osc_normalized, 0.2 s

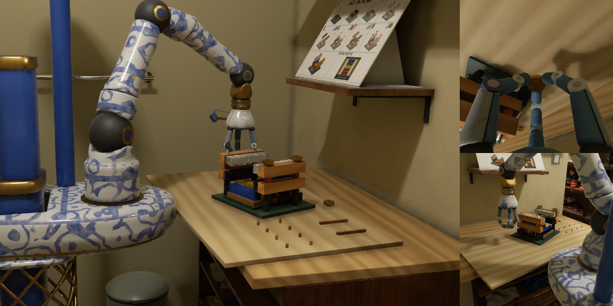R 455 183 109, 0 0 -100, 92 38 0, 24, tips 0 -20 146, 17 9 146, -18 11 147. Base. Camera -7 -1385 445, 26 95 -20, 97 -26 3

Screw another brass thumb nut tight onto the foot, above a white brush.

[-0.094, -0.162, 0.199, 0.005, -0.003, 0.272, 0.88, 0.000, 0.013, -0.006, -0.018, -0.012, -0.013, 0.013, -0.013, -0.006, 0.000, 0.000, 0.000]
